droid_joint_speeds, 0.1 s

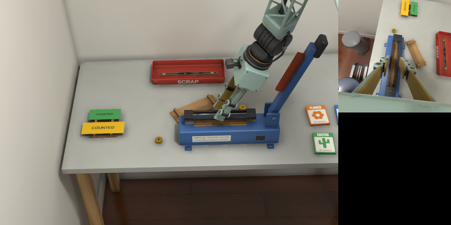R joints 62 39 123 79 23 42, 468 -563 132, 43 -1 -90, 0 -100 1, 37. Torso joints 165. Base. Camera 553 740 1486, 5 -69 -72, -100 -1 -5

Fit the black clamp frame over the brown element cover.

[0.00, 0.01, 0.01, 0.04, -0.01, -0.01, 0.80, 0.000, 0.000, 0.000, 0.00]
